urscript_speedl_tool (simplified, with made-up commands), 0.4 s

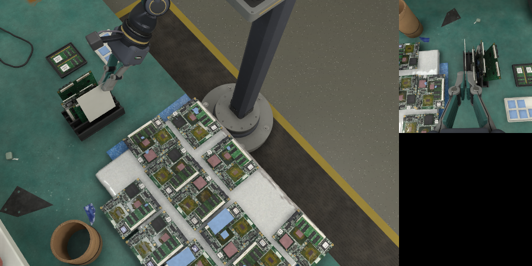R -177 758 422, -51 77 -39, -61 0 79, 2. Camera 925, 4 93 37, 100 -4 0

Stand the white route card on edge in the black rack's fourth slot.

speedl(in_tool([-0.039, -0.003, 0.042, 0.01, 0.04, 0.00]), a=5)
rq_move(255)
